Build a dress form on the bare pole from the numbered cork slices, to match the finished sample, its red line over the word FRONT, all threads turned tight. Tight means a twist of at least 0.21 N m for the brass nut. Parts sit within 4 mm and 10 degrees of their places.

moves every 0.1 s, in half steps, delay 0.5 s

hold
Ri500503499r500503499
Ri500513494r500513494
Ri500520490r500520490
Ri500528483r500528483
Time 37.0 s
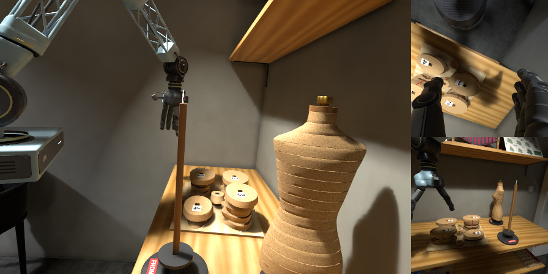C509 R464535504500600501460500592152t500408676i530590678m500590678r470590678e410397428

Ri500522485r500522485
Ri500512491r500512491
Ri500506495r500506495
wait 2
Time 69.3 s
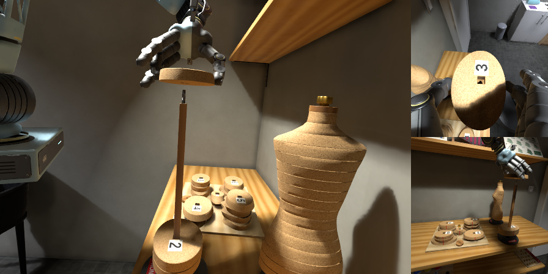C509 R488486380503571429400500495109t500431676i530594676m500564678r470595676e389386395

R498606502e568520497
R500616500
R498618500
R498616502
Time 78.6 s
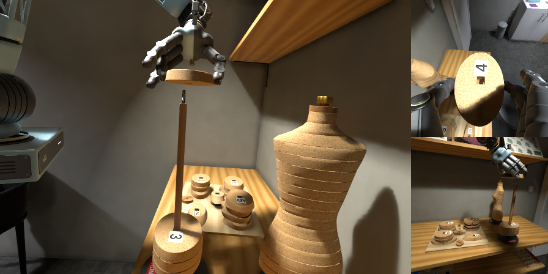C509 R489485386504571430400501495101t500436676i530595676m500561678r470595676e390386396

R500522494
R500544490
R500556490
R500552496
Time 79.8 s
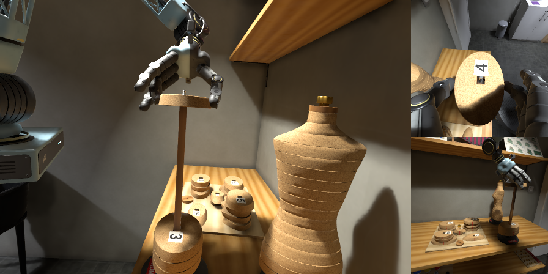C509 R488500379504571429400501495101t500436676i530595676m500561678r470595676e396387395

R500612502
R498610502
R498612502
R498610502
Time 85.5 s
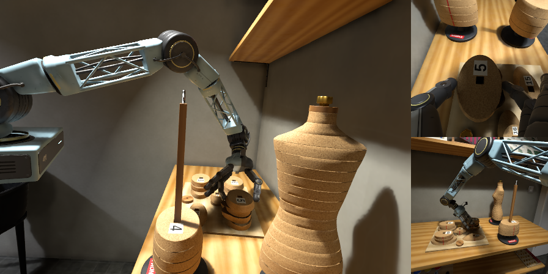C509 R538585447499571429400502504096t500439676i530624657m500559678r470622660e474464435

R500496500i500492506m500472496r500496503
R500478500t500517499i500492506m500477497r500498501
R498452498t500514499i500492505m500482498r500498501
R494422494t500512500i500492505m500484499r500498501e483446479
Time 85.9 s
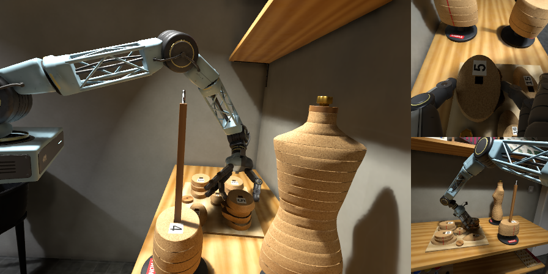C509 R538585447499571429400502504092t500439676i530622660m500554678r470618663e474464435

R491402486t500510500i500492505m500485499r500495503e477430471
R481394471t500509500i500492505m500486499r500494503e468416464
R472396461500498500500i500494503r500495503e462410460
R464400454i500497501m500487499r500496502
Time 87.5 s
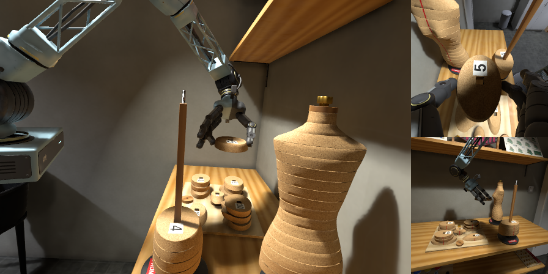C509 R521526425502571430400503499092t500440676i530595676m500556678r470597675e445414412

R453418436500498502500
R447432430
R442444419
R436462415498500500500
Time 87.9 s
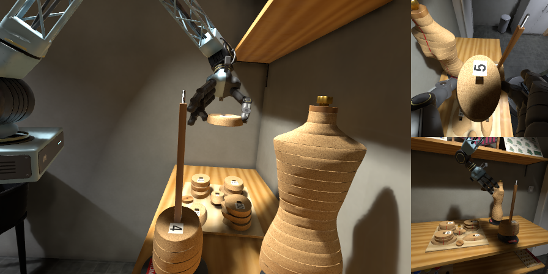C509 R513507414503571430400503498091t500440676i530595676m500555678r470596676e429402405

R436476417500498500500
R443488425
R455494440
R475500467
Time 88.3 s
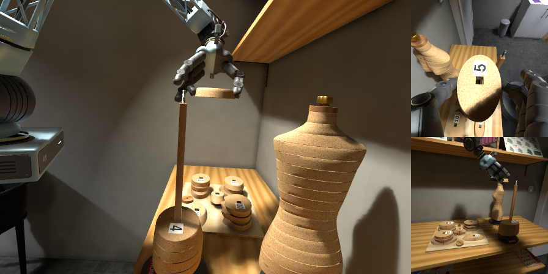C509 R503490402505571430400502496091t500440676i530595676m500555678r470595676e410392398

hold
R500500500
hold
hold
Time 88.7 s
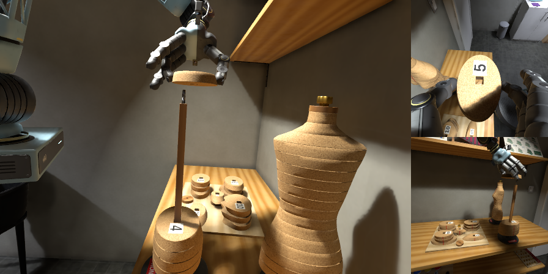C509 R491485385506571430400503495091t500440676i530595676m500555678r470595676e391386395

R500522494
R500546490
R500558490
R500554496
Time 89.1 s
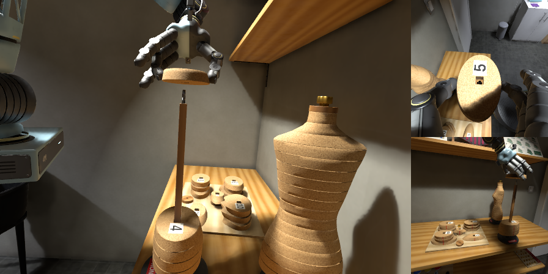C509 R488485381505571430400502495091t500440676i530595676m500555678r470595676e387385394

R498558500
R500566500500500500500
R500588500
R500606502
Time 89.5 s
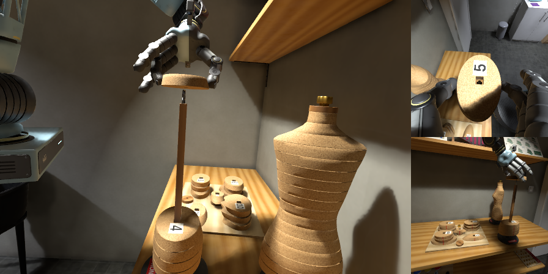C509 R487489380505571430400502495091t500440676i530595676m500555678r470595676e389385394

R498618502
R500618502e588532498
R498618502
R498618502
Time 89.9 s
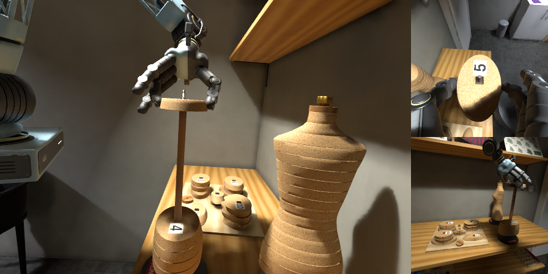C509 R487501379505571429400502495091t500440676i530595676m500555678r470595676e396387394

R498618502
R498616502
R498608502
R498596502
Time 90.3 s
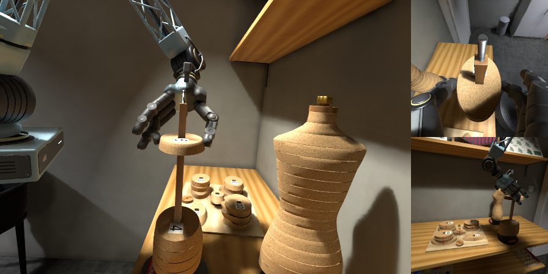C509 R488524379505570429400502496091t500440676i530595676m500555678r470595676e412392395

R498578502e562548505
R498562502t500524498m500466495
R498538502t500508500m500488500
R498518502t500499500m500501500
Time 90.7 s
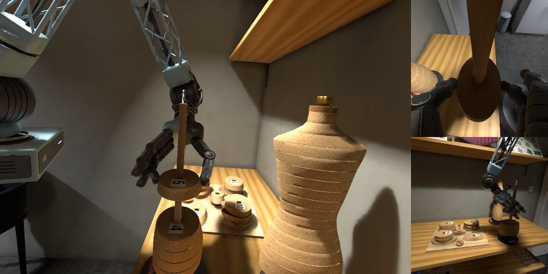C509 R488548379505570429400502496091t500440676i530595676m500555678r470595676e432402396

hold
Rm500501500
R500500500t500501500m500501500
Rt500498501m500503500
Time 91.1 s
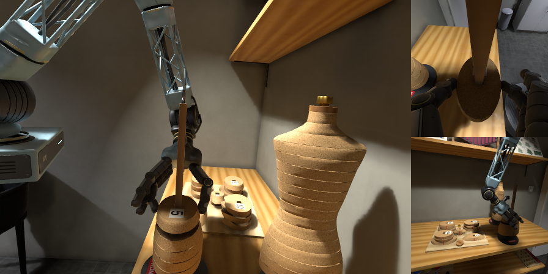C509 R488565379505570429400502495091t500440676i530595676m500554678r470595676e445412398

Rt500492501i500510495m500508500r500510495
Rt500487500i500517491m500510500r500517491
Ri500517490m500509500r500522486
R500496502t500494499i500516489
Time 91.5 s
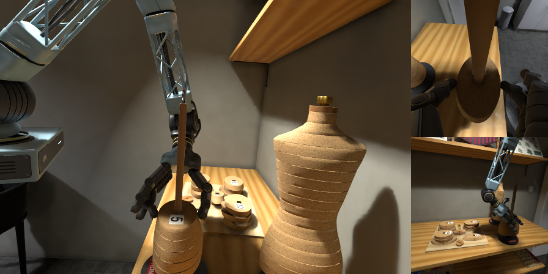C509 R488568379505571429400502495096t500437676i530595676m500557678r470595676e447414399

R499480514t500499499i500514490r500512490
R499462532t500498499i500511491m500499500r500509493
R497452560504500500500t500502500m500497500
R498454584508502500500t500505500
R503462600512508501500t500507500
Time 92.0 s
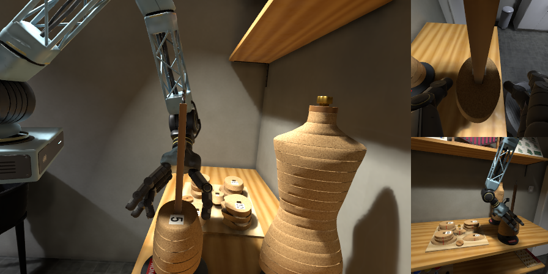C509 R488568379505571429400502495116t500427677i530610669m500566678r470611668e447414399

R509474603516516501500
R516488585518528501500t500504500
R523500561516534499500t500502500i500499501m500494500
R528506547516538499500t500499500i500501500m500500499
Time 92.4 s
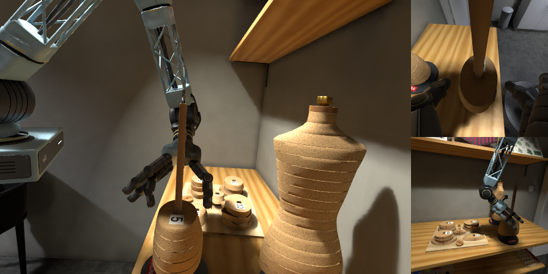C509 R487561385505571430400502495119t500425676i530623658m500567678r470625657e442410400

R526508539514538499500t500499500m500501500
R526508537514538497500t500501500e529522483
R524508535514538495500
R524508537514538495500
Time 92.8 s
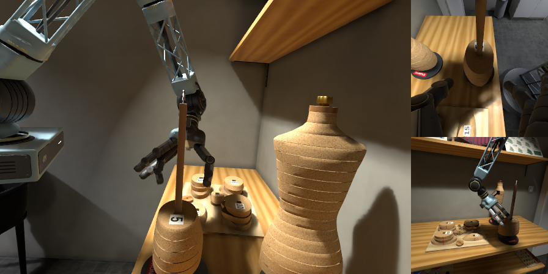C509 R488556405498578437400503506111t500431676i530624657m500565678r470625657e439408403

R524508537514538495500
R524510537512538493500t500501500
R524508535512538493500
R522508537512538491500
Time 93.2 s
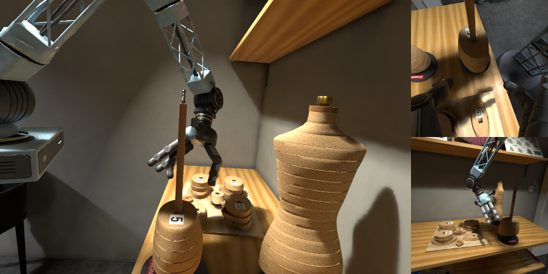C509 R493557414485584448405503532111t500431676i530625656m500565678r470625657e445413402

R520508537512538491500
R520508537510536490500
R522508537510536490500
R522508537509538488500
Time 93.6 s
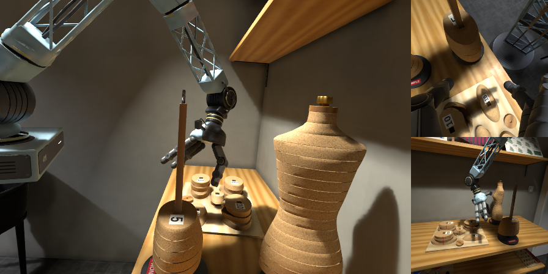C509 R498559422476589461417502556110t500432676i530625657m500565678r470625657e449416400

R520508537509538488500
R520506539507538486500
R520506539507536486500
R520508537507536486500
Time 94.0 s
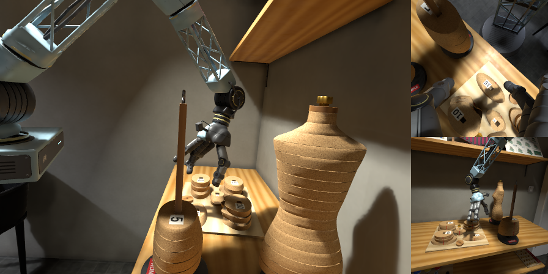C509 R502560430473593475435502576109t500432676i530625657m500565678r470625657e452418399

R520508537507536486500
R520508539505538486500
R520508541503538486500
R518508541501538486500
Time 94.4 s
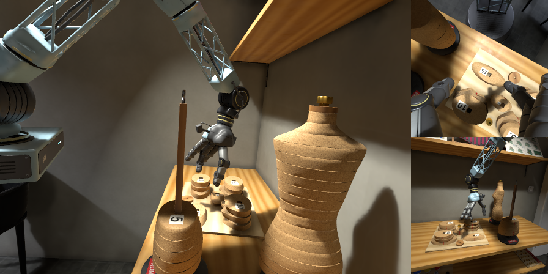C509 R507562438476596487458502591109t500432676i530625657m500565678r470625657e452419400

R520508539501538488500
R520506541501538488500
R520508541500538490500
R520508543498538490500
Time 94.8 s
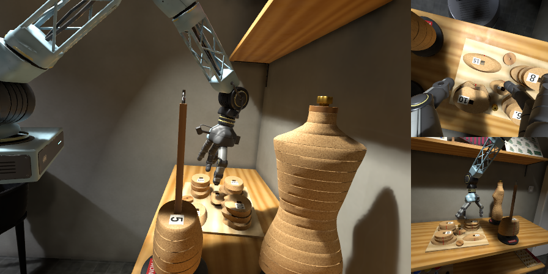C509 R511564446482598496484501599109t500432676i530625657m500565678r470625657e452419403

R522508541498538492500
R522508543498538492500
R520508541498538494500
R522508543498540494500
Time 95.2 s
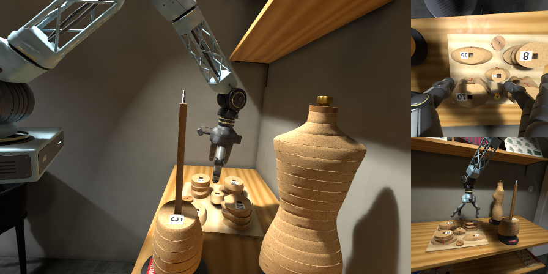C509 R516565454490599500511501599109t500432676i530625657m500565678r470625657e451419409

R522506545498540494500
R522506543498540496500
R522508543498538496500
R524508543498538498500
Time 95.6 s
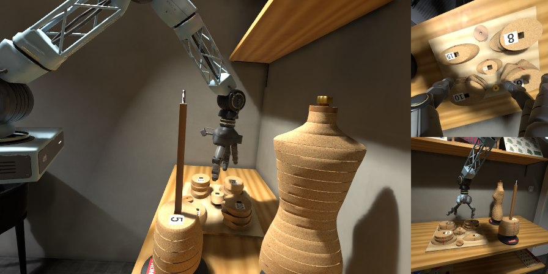C509 R520567463495600501538501592109t500432676i530625657m500565678r470625657e451421417

R524506545498540498500
R522508543498540498500
R522508543500540498500
R522508541500538498500
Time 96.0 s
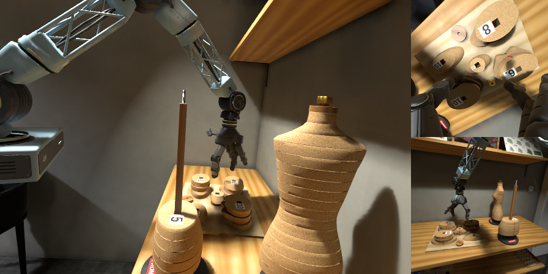C509 R525568472498600500563501578109t500432676i530625657m500565678r470625657e451424427

R524506543500538498500
R522506543500538498500
R524506543500540498500
R524508543500540498500
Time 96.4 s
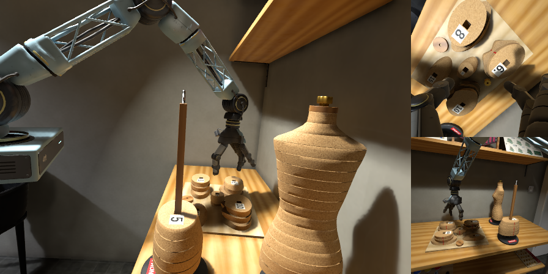C509 R529570481499600499582501557109t500432676i530625657m500565678r470625657e452430436

R524508543500540498500
R520514541500536498500
R517518531500530498500
R509516518502518500500
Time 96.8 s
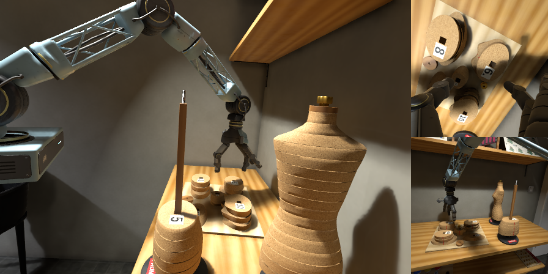C509 R534571490499600500595501532109t500432676i530625657m500565678r470625657e452436444

hold
hold
R500500500500498498500
hold
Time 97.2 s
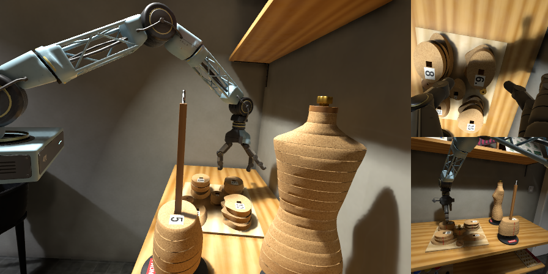C509 R539573498500600499600500504109t500432676i530625657m500565678r470625657e453443452

hold
R500534496
R498568496t500502500m500499500
R498580496t500505500m500495500
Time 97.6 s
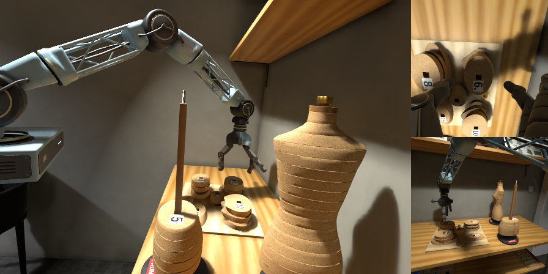C509 R540575501500600500600500496109t500432676i530625657m500565678r470625657e454446453

R500558498t500506500m500494500
R500530498t500509500m500491500
R500516500t500509500m500490500
R500506500t500508500m500495500
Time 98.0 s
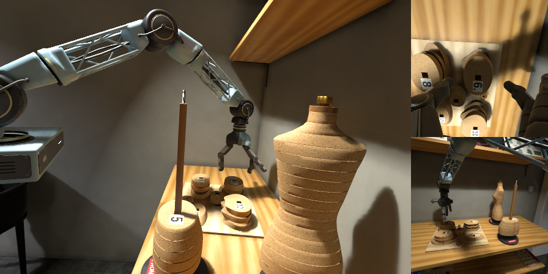C509 R540576501501600500600499497109t500432676i530625656m500565678r470625657e454447454

Rt500506500m500495500
Rt500499500i500499501m500493500
Rt500509500i500495504m500476497r500497503
Rt500520498i500493506m500461492r500493506
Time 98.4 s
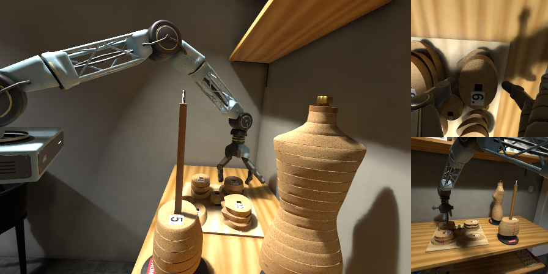C509 R540589500500600500600500497098t500438676i530625657m500559678r470625657e458454456

Rt500525498i500493506m500460491r500491508
Rt500528496i500492506r500492506
Rt500523498i500492506m500466493r500492506
Rt500521498i500492506m500470494r500493505
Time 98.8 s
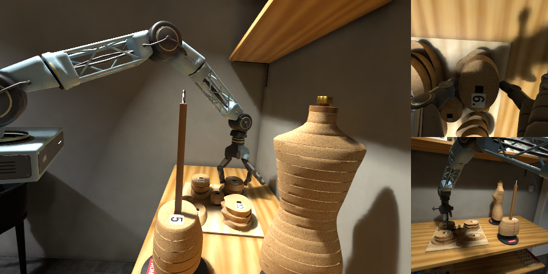C509 R540590500500600500600500497087t500443676i530625657m500553678r470625657e458454456

R500486500t500518498i500492505m500473495
R500464500t500516499i500492505m500475496
R496436494i500493504m500476496r500501499
R489412481t500515499i500493504m500477496
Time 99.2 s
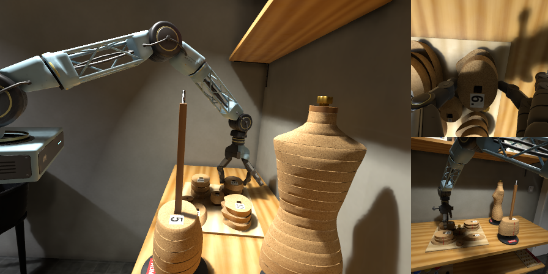C509 R540590500500600500600500497083t500443676i530617663m500549678r470616665e458454456

R478404463i500494503m500478497
R463412442t500514499i500495502
R453424428500498502500i500496502
R449428424i500496502
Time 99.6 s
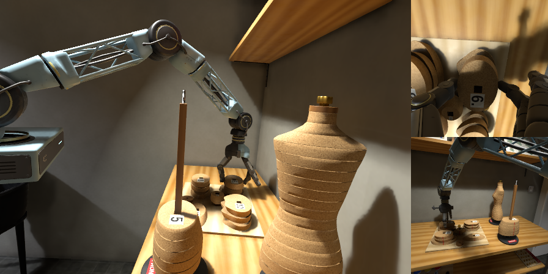C509 R540587500500600500600500497083t500443676i530607670m500549678r470606671e457452455

R450430422498498502500t500515499
R448432420498498502500
R448432420
R448430420
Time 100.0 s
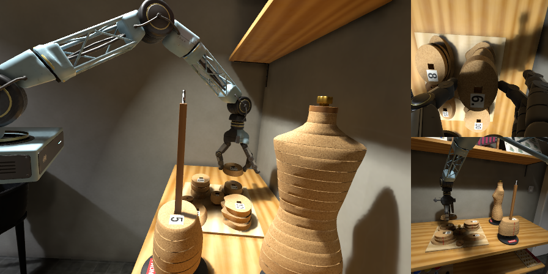C509 R536570493501600500600499497083t500443676i530599674m500550678r470603673e450437449

R448430421
R448432422498498502500
R448432420
R448432420t500516499i500499500m500476496
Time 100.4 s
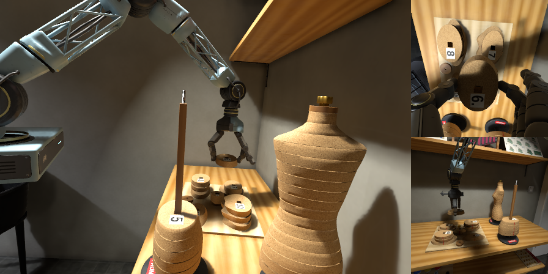C509 R525556478501600500600499499083t500443676i530596676m500550678r470603674e440420438

R448430420500498502500m500475496
R450430420t500522498m500467493
R450430420t500523498m500465493
R450432420m500464492
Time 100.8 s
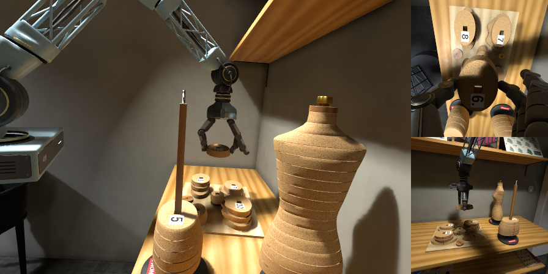C509 R515542461501600500600499499083t500443676i530595676m500550678r470603674e427406427

R448432420498498504500t500527497m500459490
R448432420t500529496m500457489
R450432420t500530496m500456488
R450430420
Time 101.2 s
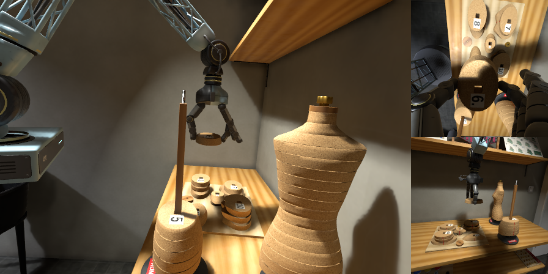C509 R504528445501600501600499501083t500443676i530594676m500550678r470603674e412395415

R450430420500498502500
R450430420
R450432420
R450432418498498502500
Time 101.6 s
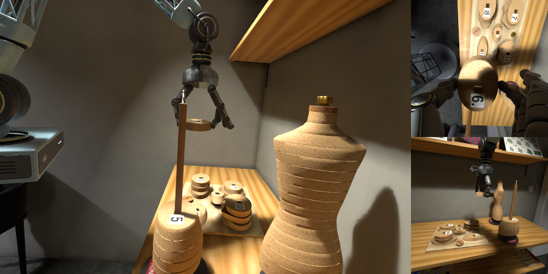C509 R493515429501600500600499502083t500443676i530594676m500549678r470603674e396388404

R452438414
R456444408
R463452400
R471462395498498502500
